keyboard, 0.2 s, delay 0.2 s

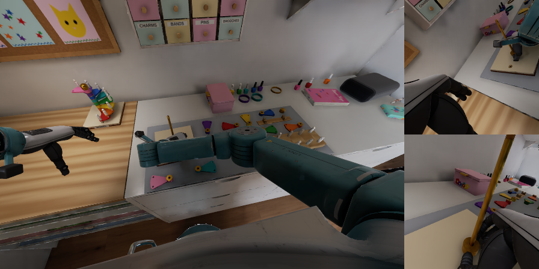R -123 517 354, -24 89 39, 81 -4 58, 13, tips 18 28 106, 18 67 108, 7 44 63. L -371 366 212, 0 100 0, -22 0 -98, 96, tips 15 12 123, 21 -106 124, 4 -106 125. Base. Head -12 52. Camera 537, 0 79 62, 100 0 0

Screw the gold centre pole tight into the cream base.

R> a2 s1 q22 z12 thumb -1 -6 1 index -1 5 0 middle 0 -1 5
